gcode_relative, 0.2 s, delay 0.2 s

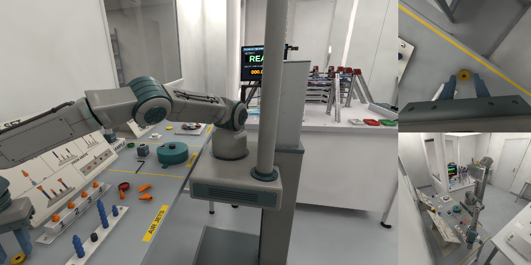R 470 561 28, 0 -1 -100, 76 65 0, 37. Base. Camera -36 757 420, 26 -90 -35, -96 -26 -5

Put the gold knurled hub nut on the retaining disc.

G91 G1 X-0.1 Y-0.3 Z-0.5
